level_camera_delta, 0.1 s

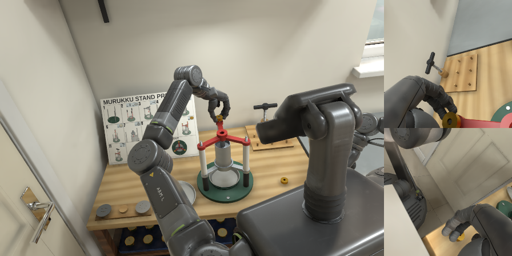R 426 737 630, 0 100 0, -85 -1 -52, 44, tips 15 17 124, 23 76 125, 6 76 125, -10 40 66, -21 39 59. L 40 545 826, -1 100 0, -82 -1 -57, 20, tips 17 -30 124, 24 -64 125, 6 -64 125, -10 -41 59, -21 -40 53. Base. Camera 794, -6 58 82, 99 11 0

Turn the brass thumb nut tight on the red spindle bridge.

R500500500500500500501t500500500i500499500m500500500r499500500l500500500 L500499501500537499502t500501500i500498500m500498500r500501501l500500501 B500500500
